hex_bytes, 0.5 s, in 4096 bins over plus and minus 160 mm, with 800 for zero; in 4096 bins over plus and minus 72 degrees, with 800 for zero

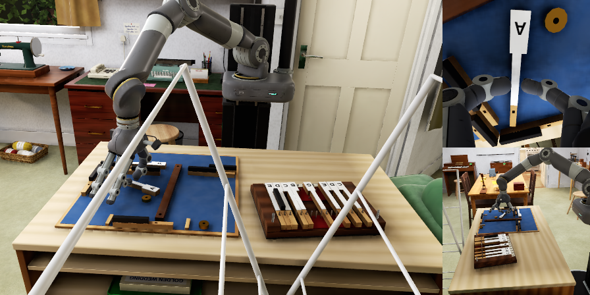R -245 541 921, 0 100 0, -45 0 -89, 13, tips 0 -19 158, 30 124 157, 0 17 160, -30 124 157. Base. Camera 570, 1 42 91, 100 -3 0

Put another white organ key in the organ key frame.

7FD80181C800800800FB280083F7FE8008008008007B97FC800800800800800800
